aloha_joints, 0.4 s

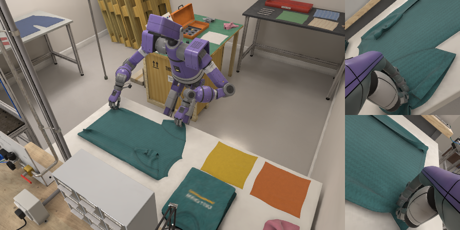R joints 39 44 -21 117 26 -74 35, 490 -245 814, 0 0 -100, 100 0 0, 0, tips 16 43 122, 21 56 124, 4 58 124, -12 56 121. L joints 15 49 -11 137 20 -75 41, 386 238 815, 0 0 -100, -100 0 0, 0, tips 16 -45 121, 21 -56 124, 4 -55 123, -12 -55 122. Torso joints 412. Base. Camera 1493 944 2067, -62 -42 -67, -55 83 -2
[0.267, 0.852, -0.190, 2.386, 0.358, -1.301, 0.715, 0.00, 0.016, -0.045, 0.121, 0.021, -0.056, 0.124, 0.004, -0.055, 0.123, -0.012, -0.055, 0.122, 0.677, 0.766, -0.365, 2.042, 0.455, -1.300, 0.602, 0.00, 0.016, 0.043, 0.122, 0.021, 0.056, 0.124, 0.004, 0.058, 0.124, -0.012, 0.056, 0.121, 0.412, 0.000, 0.000, 0.000]

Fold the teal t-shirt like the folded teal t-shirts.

[0.274, 0.847, -0.198, 2.377, 0.356, -1.301, 0.712, 0.00, 0.019, -0.071, 0.107, 0.019, -0.038, 0.116, 0.004, -0.047, 0.120, -0.012, -0.053, 0.122, 0.682, 0.760, -0.371, 2.031, 0.451, -1.298, 0.599, 0.00, 0.020, 0.070, 0.107, 0.020, 0.039, 0.116, 0.005, 0.049, 0.121, -0.012, 0.055, 0.121, 0.412, 0.000, 0.000, 0.000]
